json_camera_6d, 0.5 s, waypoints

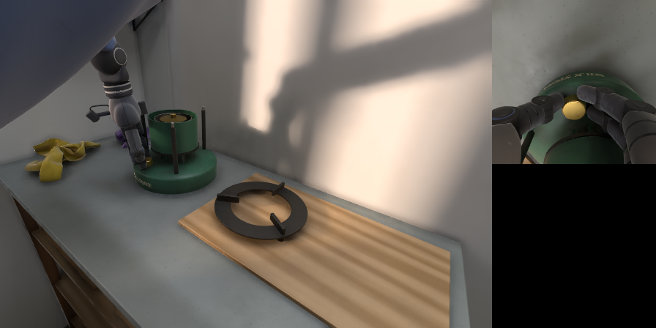R -293 -15 691, 7 86 50, -42 -43 80, 23, tips 0 -25 176, 15 13 175, -15 30 178. Camera 1239, 6 -89 -45
{"arm": {"position": [-0.293, -0.015, 0.691], "rotation": [-0.903, 0.268, -0.335, -0.423, -0.430, 0.797], "gripper": 0.023, "thumb": [0.000, -0.025, 0.176], "index": [0.015, 0.013, 0.175], "middle": [-0.015, 0.030, 0.178]}}

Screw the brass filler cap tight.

{"arm": {"position": [-0.293, -0.014, 0.691], "rotation": [-0.819, 0.341, -0.461, -0.571, -0.406, 0.714], "gripper": 0.037, "thumb": [0.000, -0.030, 0.176], "index": [0.015, 0.028, 0.178], "middle": [-0.015, 0.029, 0.178]}}
